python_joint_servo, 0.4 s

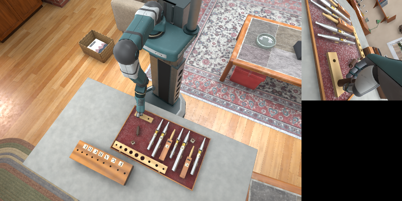R joints -19 71 131 -61 -25, 399 117 58, 17 -21 -96, 77 63 0, 13, tips 15 31 125, 22 59 126, 4 59 125. Torso joints 907. Base. Camera 693 504 1154, -33 -31 -89, -60 80 -5
arm.servo_j([-0.334, 1.236, 2.279, -1.068, -0.444])
arm.gripper.move(0.013)
arm.move_thumb(0.015, 0.031, 0.125)
arm.move_index(0.022, 0.059, 0.126)
arm.move_middle(0.004, 0.059, 0.125)
torso.move(0.907)
base.move(0.000, 0.000, 0.000)

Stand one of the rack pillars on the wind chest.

arm.servo_j([-0.319, 1.102, 2.356, -1.011, -0.443])
arm.gripper.move(0.000)
arm.move_thumb(0.016, 0.039, 0.123)
arm.move_index(0.021, 0.052, 0.123)
arm.move_middle(0.004, 0.057, 0.124)
